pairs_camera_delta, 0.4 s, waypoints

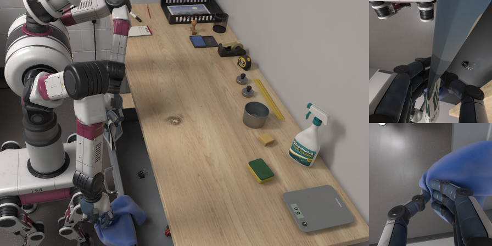R -294 338 1321, -1 71 70, 96 -19 20, 3, tips 0 -8 145, 23 7 146, 0 12 148, -23 7 146. L -318 14 1574, -19 95 25, 94 10 33, 6, tips 0 24 144, 23 -1 146, 0 0 146, -23 -1 146. Camera 2029, 11 -73 -68

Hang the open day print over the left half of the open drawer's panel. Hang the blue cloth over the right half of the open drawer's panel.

R: position x=-9 y=-7 z=-11 grip=+51 thumb thumb_x=+0 thumb_y=-28 thumb_z=+0 index index_x=+0 index_y=+28 index_z=+1 middle middle_x=+0 middle_y=+23 middle_z=-2 ring ring_x=+0 ring_y=+28 ring_z=+0 | L: position x=+2 y=+14 z=+13 rotation rx=+7.4 ry=+0.7 rz=-2.3 grip=+74 thumb thumb_x=+0 thumb_y=+27 thumb_z=+1 index index_x=+0 index_y=-47 index_z=+1 middle middle_x=+0 middle_y=-47 middle_z=+1 ring ring_x=+0 ring_y=-47 ring_z=+1
